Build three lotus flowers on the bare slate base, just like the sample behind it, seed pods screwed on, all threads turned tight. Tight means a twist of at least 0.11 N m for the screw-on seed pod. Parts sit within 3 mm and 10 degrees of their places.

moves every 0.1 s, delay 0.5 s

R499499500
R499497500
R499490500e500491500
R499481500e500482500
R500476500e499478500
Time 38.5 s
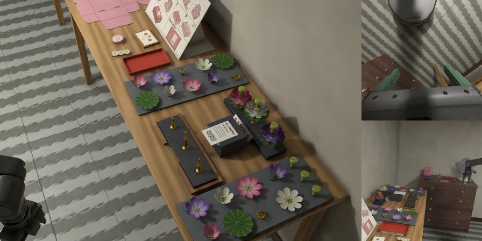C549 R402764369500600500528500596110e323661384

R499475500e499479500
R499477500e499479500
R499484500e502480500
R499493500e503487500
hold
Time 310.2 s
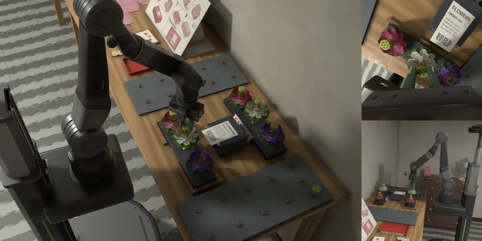C549 R509776480500600500586500449025e452645466

hold
R500499499500500500500
R500499500
hold
R499500500
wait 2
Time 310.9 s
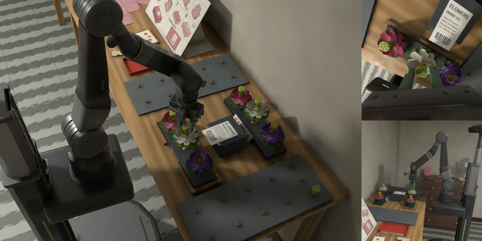C549 R509776480500600500585500448035e452645466

hold
R501493499
R504487498500497500505
R515488492500488500500
R528493486500478500500
R539498482500471500500
R545501480500467500500
R547504479500465500500
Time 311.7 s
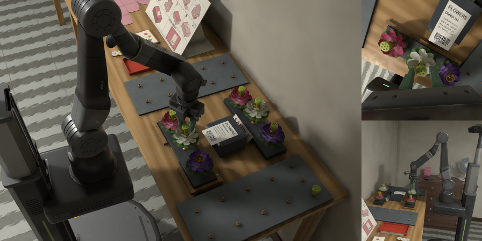C549 R509774480500600500586500448035e451645466

R546505478500464500500
R546506478500464499500
R546506478500465499500
R545507479499465499500
R545507479499464499500
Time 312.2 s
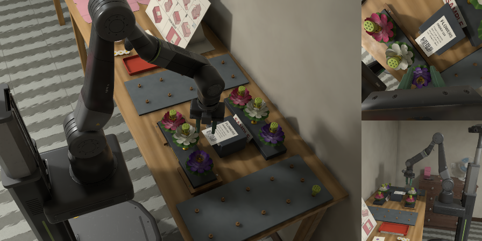C549 R528772471500600500600500494040e460648465

R545508479500464499500
R545508479500465500500
R545509479500465500500
R545509479500464499500
R545509479500464499500
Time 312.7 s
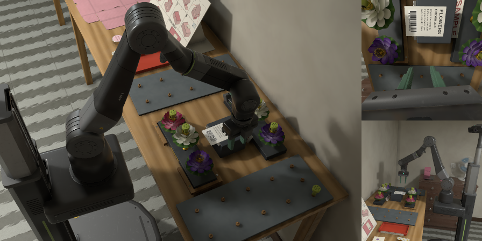C549 R554775459500600500581500558040e481656463

R545510479500465499500
R544511479500465499500
R544511480499465499500
R544512480499465499500
R543514481500465499500
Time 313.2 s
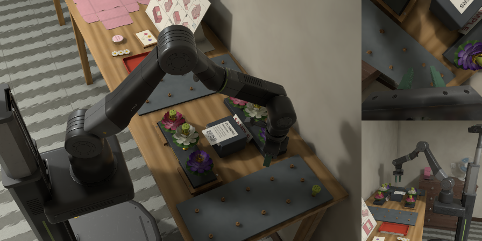C549 R580781448499600501526500596040e501670459

R539514482500468499500
R532514485500473499500
R521512490500483499500
R512509495500492499500
R505504499
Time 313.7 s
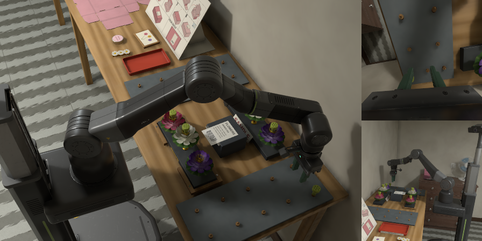C549 R605787437499600500461500592040e519691453

hold
hold
hold
hold
hold
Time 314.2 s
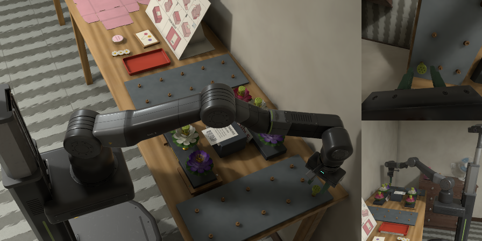C549 R618794431500600501431500573040e530713449

R498498501
hold
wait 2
R500505503
R502511504
R502513503
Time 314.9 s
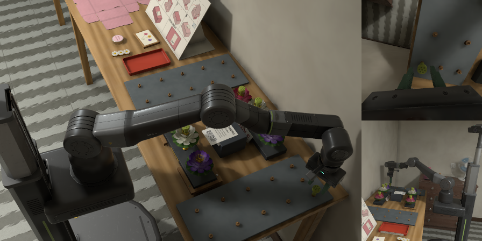C549 R618794431500600500432500573040e530714449

R500511501
hold
R499500500
hold
R499499500500500500473
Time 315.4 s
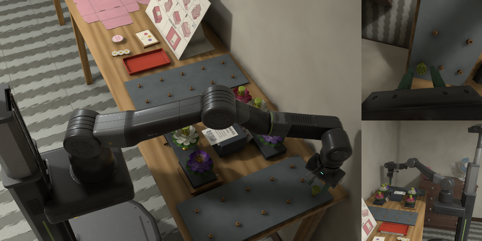C549 R619798432500600500432500573040e530716450

hold
R498499501
hold
hold
hold
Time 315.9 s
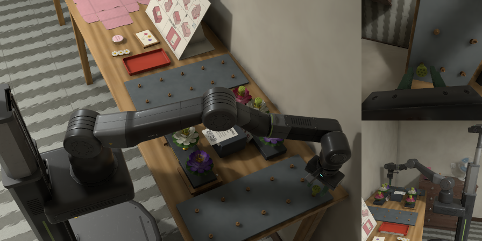C549 R619800432500600500432500573040e531718450

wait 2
R499491500
R496483501500498500500
R484478504500488500500
R469478508500478500500
R458477510499472500500
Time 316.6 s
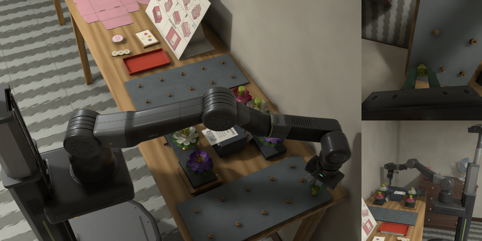C549 R619800432500600500432500573025e531718450

R451479511499468500500
R449482513500466501500
R448483513500466501500
R448484513500466501500
R448484512500466500500
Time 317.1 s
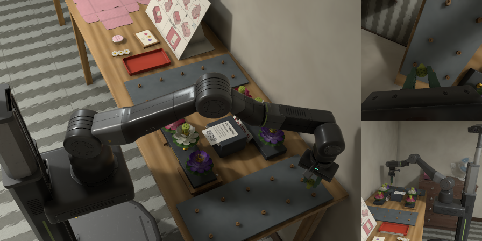C549 R613792433500600501420500560025e526704451

R448486512500466500500
R448487513500466501500
R448487513500467501500
R448488512500467501500
R447489512500466500500
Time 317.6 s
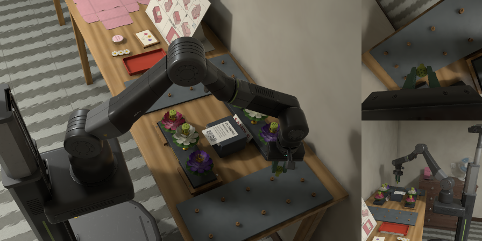C549 R583782440500600500400500494025e507676454

R447489512500466500500
R447490513500466500500
R448492513500467501500
R452495511500469501500
R458499509500473501500
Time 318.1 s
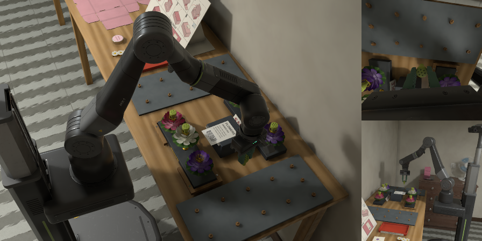C549 R554775446500600500424500435025e486659457

R470503507500483500500
R483505504500492500500
R493503502
R498501501
hold
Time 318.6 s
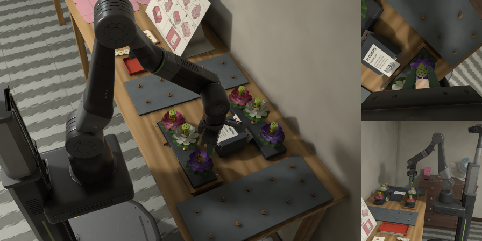C549 R527771453500600500476500403025e463648458

hold
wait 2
R500500499
hold
R500500499
hold
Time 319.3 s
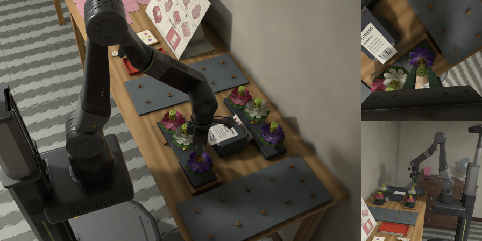C549 R520773454500600500488500401025e457646458

hold
R500505500
R500510500
R500512500
R499511500
R499509500
R499507500
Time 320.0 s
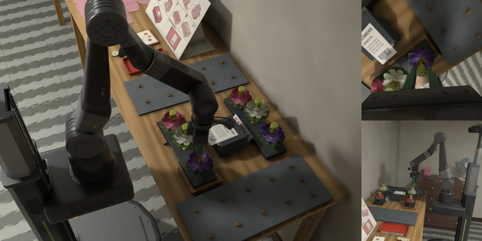C549 R520773454500600500488500401025e458646458

R499507500
R499507500
R499507499
hold
hold
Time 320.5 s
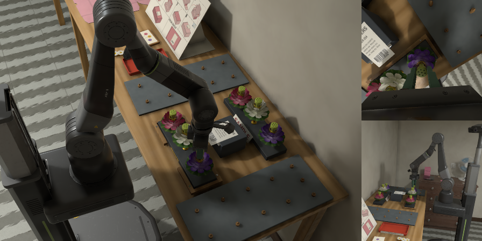C549 R521779454500600500488500401025e463648459

R499502499500522500500
R499502499500545500500
R499502499500554500500
R499502499500555500500
R499502499500555500500
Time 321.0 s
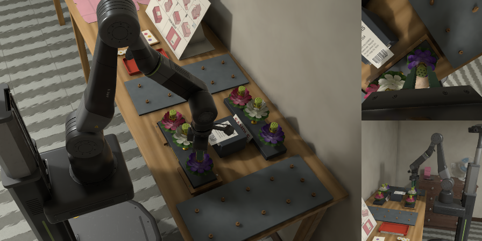C549 R521781454500600500488500401025e465649460

R499502499500555500500
R499502499500555500500
R500502499500555500500
R500502499500555500500
R500502499500555500500
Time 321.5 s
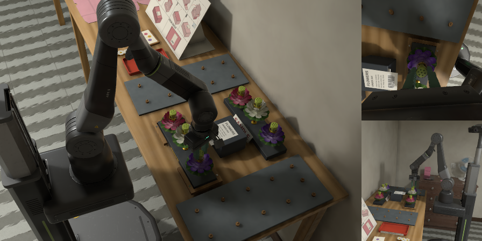C549 R521781454500600500418500443025e465649460

R500502499501555500500
R500502499501555500500
R500502499500555500500
R500502499500555500500
R500502499500555500500
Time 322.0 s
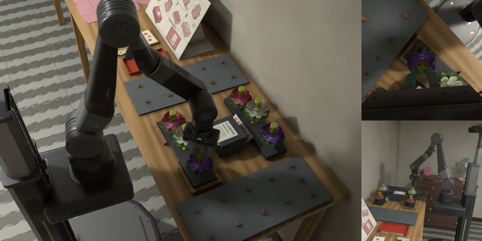C549 R520781454500600500409500542025e465649460

R500502499500554500500
R500502498500554500500
R500502498500555500500
R500502498500555500500
R500502498500555500500
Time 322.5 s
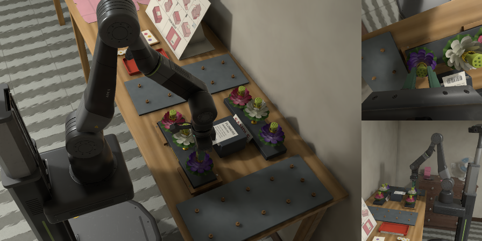C549 R520781454500600500490500599025e465649460

R500502498500555500500
R500502498500555500500
R500502498500555500500
R500502498500555500500
R500502498500555500500
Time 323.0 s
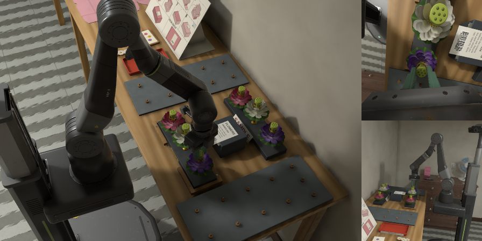C549 R520781454500600500580500560025e465649460

R500502498500555500500
R499502498500555500500
R499502498500551500510
R499502498500532500509
R499502498500512500500
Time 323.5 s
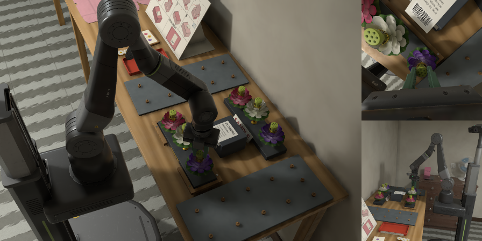C549 R521781454500600500593500462025e465649460

hold
hold
hold
R500499501500496500500
R500499501500476500500
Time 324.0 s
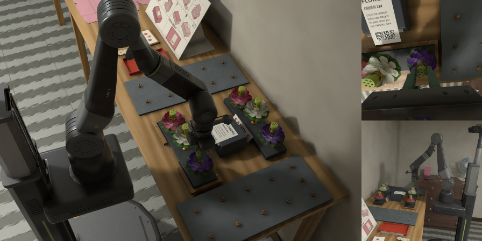C549 R521781454500600500538500407025e465649460

R499500500500456500500
R499500500500447500500
R499499500500445500500
R499499500500444500500
R499500500500444500500
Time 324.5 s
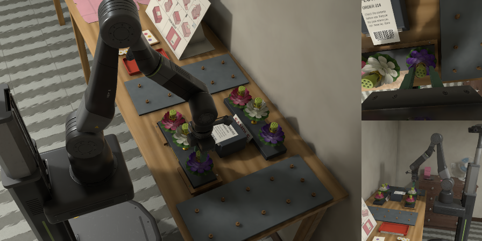C549 R521782454500600500544500410034e466649460

R500500500500445500500
R500499500500445500500
R499499500500445500500
R499500500500445500500
R499500500500444500500
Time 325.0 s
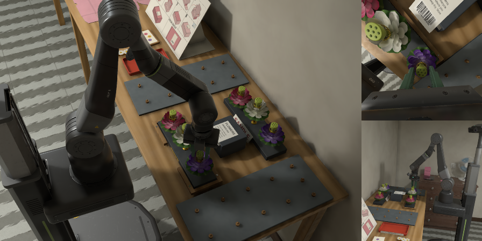C549 R520782454500600500600500490034e465649460

R499500500500444500500
R499499500500445500500
R499499500500445500500
R500499500500445500500
R500500500500444500500
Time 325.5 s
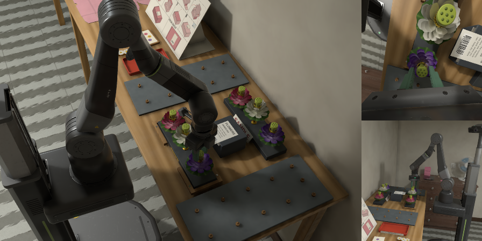C549 R520782454500600500558500581034e465649460

R499500500500444500500
R499500500500445500500
R499499500500445500500
R499499500500445500500
R499499500500445500500
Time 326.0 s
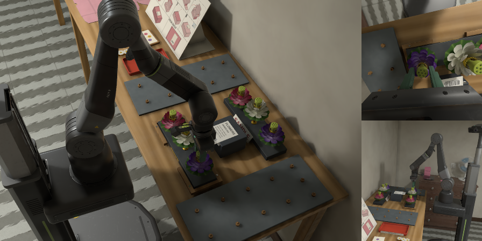C549 R521782454500600500458500591034e465649460

R500500500500444499500
R500500501500444499500
R499499500500445500500
R499499500500445500500
R499500500500445500500
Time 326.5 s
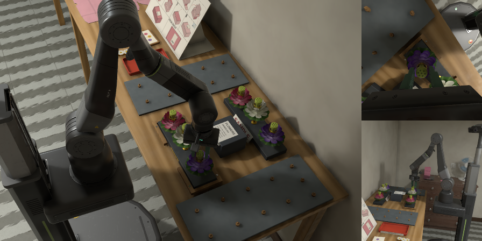C549 R520782454500600500400500508034e465649460

R499500500500444500500
R499499500500448500479
R500499500500468500500
hold
hold
